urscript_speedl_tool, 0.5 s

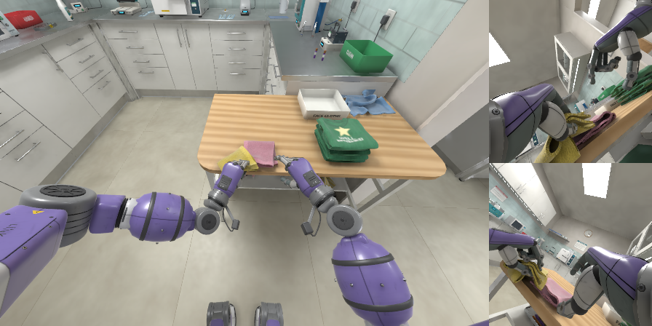R 118 429 313, -35 66 66, -32 -75 58, 40, tips 15 9 124, 15 85 126, 6 43 74, -10 40 66. L 6 462 347, 42 47 78, -22 88 -42, 0, tips 15 -39 123, 16 -60 125, 7 -45 63, -10 -43 55. Base. Head 0 52. Camera 1310, 0 78 62, 100 0 0

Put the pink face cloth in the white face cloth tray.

speedl(in_tool([-0.015, 0.016, 0.043, 0.37, 0.00, 0.00]), a=5) # right
rq_move(133) # right
set_thumb([0.000, -0.005, 0.000]) # right
set_index([0.000, 0.007, 0.000]) # right
set_middle([0.000, 0.000, 0.000]) # right
set_ring([0.000, 0.000, 0.000]) # right
speedl(in_tool([0.000, 0.000, 0.000, 0.00, 0.00, 0.00]), a=5) # left
rq_move(255) # left
set_thumb([0.000, 0.000, 0.000]) # left
set_index([0.000, 0.000, 0.000]) # left
set_middle([0.000, 0.000, 0.000]) # left
set_ring([0.000, 0.000, 0.000]) # left
set_base([0.000, 0.000, 0.000])
set_head([0.00, 0.00])
